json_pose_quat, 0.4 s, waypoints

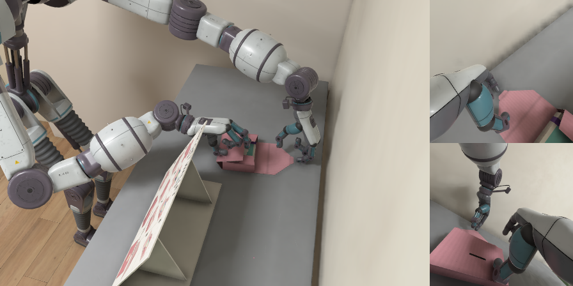R 767 -48 79, 63 -3 -77, 77 -3 63, 47, tips 21 9 140, 22 99 146, 8 54 93. L 931 43 25, -43 -10 -90, -89 22 40, 39, tips 22 -17 145, 22 -98 146, 8 -55 93. Base. Camera 956 -832 886, -23 68 -69, 95 30 -2
{"right": {"position": [0.767, -0.048, 0.079], "rotation": [0.243, 0.678, 0.654, 0.233], "gripper": 0.047, "thumb": [0.021, 0.009, 0.140], "index": [0.022, 0.099, 0.146], "middle": [0.008, 0.054, 0.093]}, "left": {"position": [0.931, 0.043, 0.025], "rotation": [0.202, 0.617, -0.754, -0.102], "gripper": 0.039, "thumb": [0.022, -0.017, 0.145], "index": [0.022, -0.098, 0.146], "middle": [0.008, -0.055, 0.093]}, "base": [0.000, 0.000, 0.000]}

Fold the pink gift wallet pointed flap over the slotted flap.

{"right": {"position": [0.768, -0.048, 0.077], "rotation": [0.239, 0.681, 0.653, 0.230], "gripper": 0.052, "thumb": [0.021, 0.005, 0.140], "middle": [0.008, 0.055, 0.093]}, "left": {"position": [0.915, 0.042, 0.023], "rotation": [0.204, 0.615, -0.755, -0.105], "gripper": 0.040, "index": [0.022, -0.101, 0.146]}}
